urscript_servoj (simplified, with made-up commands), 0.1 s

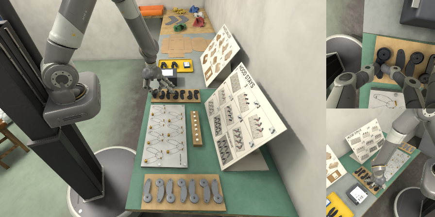R joints -16 32 8 126 -20 26 43, 453 164 842, 2 -1 -100, 97 -24 2, 0, tips 0 -14 176, 30 118 163, 0 10 178, -30 115 165. Torso joints 771. Base. Camera 307 -674 1485, 16 71 -68, 96 -27 -6
servoj([-0.2720, 0.5533, 0.1475, 2.2004, -0.3560, 0.4518, 0.7521])
rq_move(254)
set_thumb([0.000, -0.014, 0.176])
set_index([0.030, 0.118, 0.163])
set_middle([0.000, 0.010, 0.178])
set_ring([-0.030, 0.115, 0.165])
set_torso([0.771])
set_base([0.000, 0.000, 0.0000])

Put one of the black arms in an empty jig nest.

servoj([-0.2422, 0.4961, 0.1545, 2.2123, -0.3369, 0.5026, 0.7378])
rq_move(255)
set_thumb([0.000, -0.011, 0.175])
set_middle([0.000, 0.007, 0.177])
set_ring([-0.030, 0.117, 0.165])
set_base([0.000, 0.000, -0.0001])
